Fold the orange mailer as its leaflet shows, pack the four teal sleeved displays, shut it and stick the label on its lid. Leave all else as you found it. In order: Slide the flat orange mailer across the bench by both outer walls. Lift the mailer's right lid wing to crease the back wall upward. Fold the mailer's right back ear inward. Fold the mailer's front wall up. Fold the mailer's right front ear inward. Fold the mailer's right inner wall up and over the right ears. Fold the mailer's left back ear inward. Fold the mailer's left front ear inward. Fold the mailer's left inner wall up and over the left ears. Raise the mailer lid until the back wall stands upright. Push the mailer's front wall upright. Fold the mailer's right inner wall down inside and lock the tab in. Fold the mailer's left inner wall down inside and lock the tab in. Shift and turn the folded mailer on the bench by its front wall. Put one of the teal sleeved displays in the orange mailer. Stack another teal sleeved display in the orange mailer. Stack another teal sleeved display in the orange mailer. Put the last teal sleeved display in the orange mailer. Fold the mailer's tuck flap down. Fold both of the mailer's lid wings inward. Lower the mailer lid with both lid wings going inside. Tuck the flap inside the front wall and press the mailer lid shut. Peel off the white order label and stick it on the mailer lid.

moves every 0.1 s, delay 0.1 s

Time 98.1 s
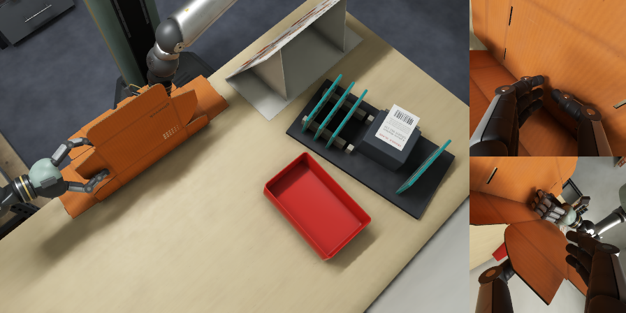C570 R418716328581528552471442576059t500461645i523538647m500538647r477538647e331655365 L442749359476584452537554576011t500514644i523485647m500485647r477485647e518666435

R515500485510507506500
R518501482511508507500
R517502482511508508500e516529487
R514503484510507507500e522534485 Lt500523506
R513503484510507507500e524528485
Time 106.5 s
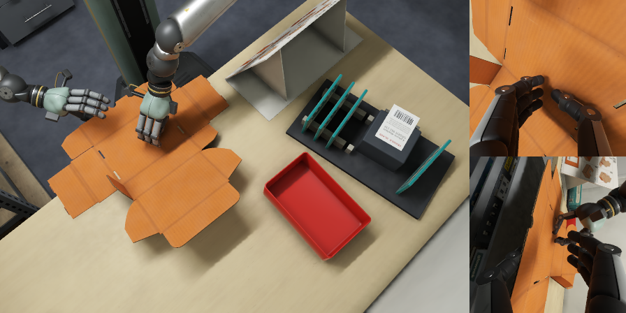C570 R406740373592535484535406495069t500454645i523540647m500540647r477540647e313642395 L442748359477585452537553576011t500514644i523485647m500485647r477485647e518666435

R513476488501500504500t500504500
R516480485501500506500t500507500
R519485483501500508500t500509500
R521490481501500511500t500510499
R522495481501500513500t500511499
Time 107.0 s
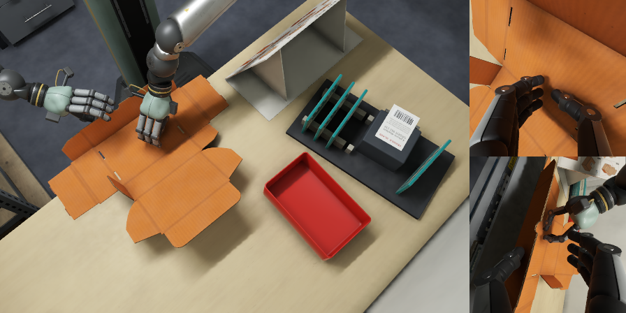C570 R414732365586549486548413491071t500452645i523540647m500540647r477540647e314633398 L442749359477584452537554576011t500514644i523485647m500485647r477485647e518666435

R519498484501500512500t500511499
R514500488500500508500t500511500
R509500492499500504500t500511500
hold
hold
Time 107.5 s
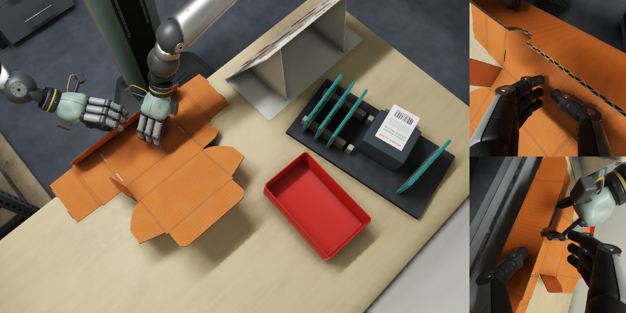C570 R420732360578561487560421490064t500459645i523540647m500540647r477540647e316633394 L443749359477584452537554576011t500514644i523485647m500485647r477485647e518666435

hold
R493499501499500496500 L498507505
R482500503499500494500t500505500
R471504502498498494500t500502500e495497514 L498506505
R464507499497496494500
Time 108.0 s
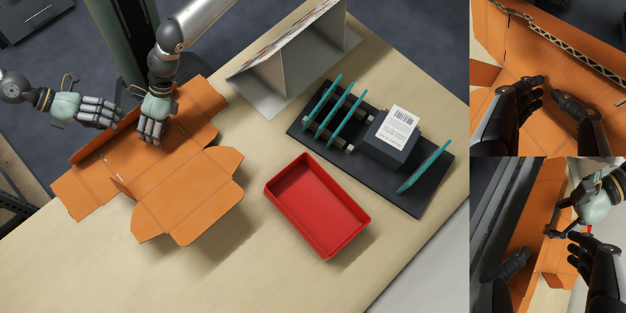C570 R411733361583555488554416493059t500464645i523540647m500540647r477540647e315631398 L443748359477584452537554576011t500515644i523485647m500485647r477485647e518666435

R459511494496493496500t500498500 Lt500522506
R459513490496491499500t500497500
R463513484497489500500t500496500 L499507505
R471511480497487500500t500495500
R484504478497489500500
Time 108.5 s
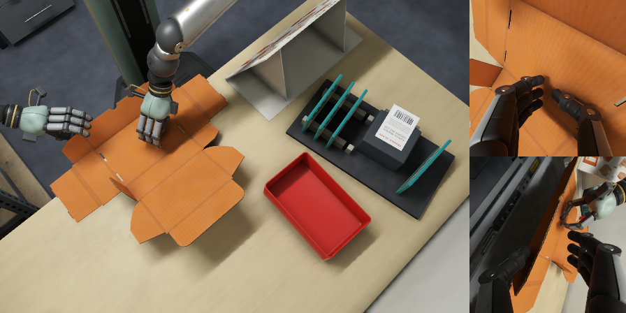C570 R393739355585553499553415507062t500461645i523540647m500540647r477540647e316633395 L443748359477584451537554576012t500515644i523485647m500485647r477485647e518666435

R498496479498493500500
R509489484 Lt500521505
R515486488t500499500
R518487493
R521488497
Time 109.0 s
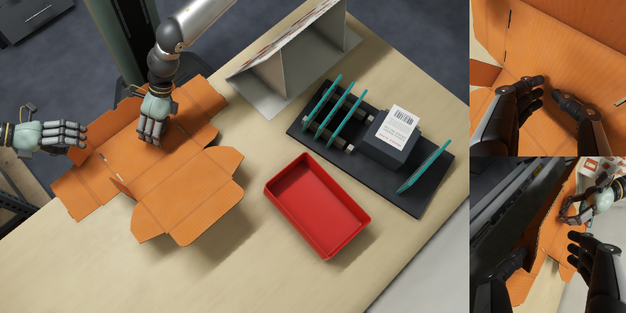C570 R398733346585553504552415511067t500456645i523540647m500540647r477540647e317634392 L443748359477584452537554576012t500515644i523485647m500485647r477485647e518665435

R523491501
R523494505t500501501
R521497511500500500500t500502501 Lt500520505
R520499515
R517501518
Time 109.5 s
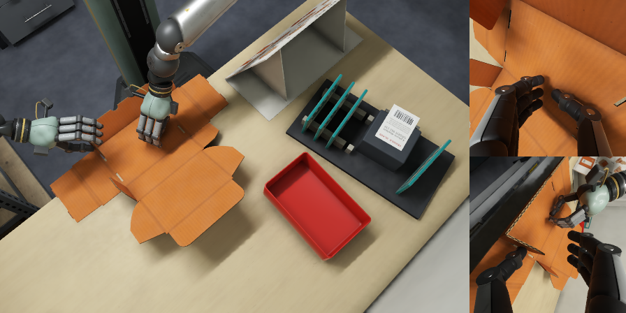C570 R409732349585553504552416511067t500456645i523540647m500540647r477540647e317634391 L443748359477584452537554576012t500515644i523485647m500485647r477485647e518665435

R513503521t500502500
R508504519t500502500
R504503514
R502501508
Rt500501499
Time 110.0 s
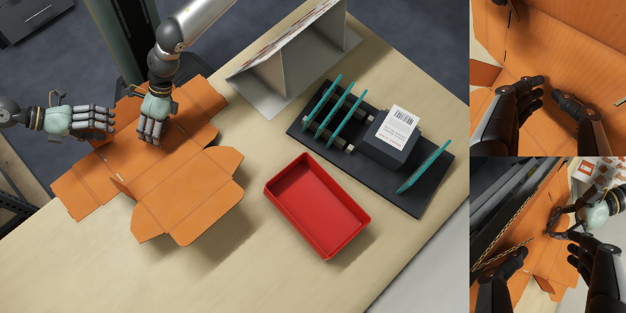C570 R413733357585553504552416511065t500458645i523540647m500540647r477540647e317634390 L443748359477584452537554576011t500515644i523485647m500485647r477485647e518665435

hold
Rt500500499
Lt500519505
Rt500499500 Lt500519504
R498498497
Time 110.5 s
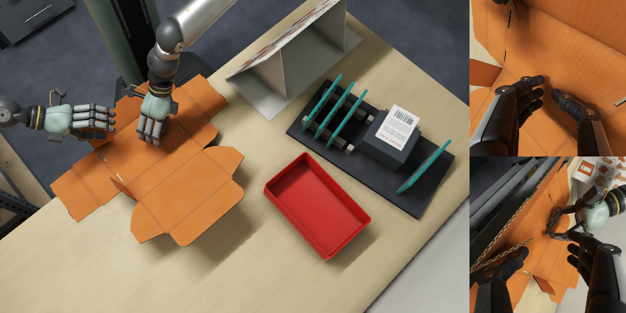C570 R413733357585553504552416511064t500459644i523540647m500540647r477540647e317634390 L443748359477584452537554576011t500514644i523485647m500485647r477485647e518666435

R494496489t500498500
R488494481
R481491476
R472491474t500500501 Lt500520505
R463492476500501500500t500507500i500497500m500497500r500497500e496499509
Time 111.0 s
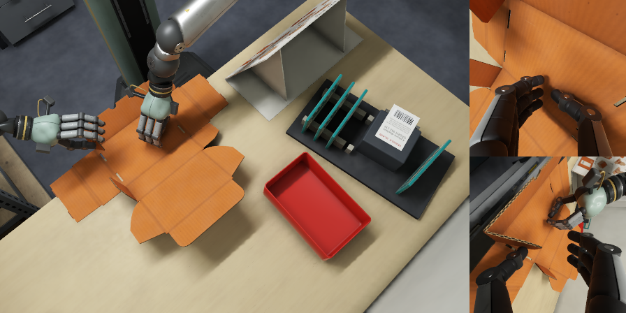C570 R402730345585553504552416511065t500458645i523540647m500540647r477540647e317633392 L443749359477584452537554576011t500514643i523485647m500485647r477485647e518666435

R460497481501505498500t500516498i500492499m500492499r500492499
R461505487502511495500t500502500i500498500m500498500r500498500
R463512491503515493500
R464514492503517493500
R467518493502517493500i500501500m500501500r500501500
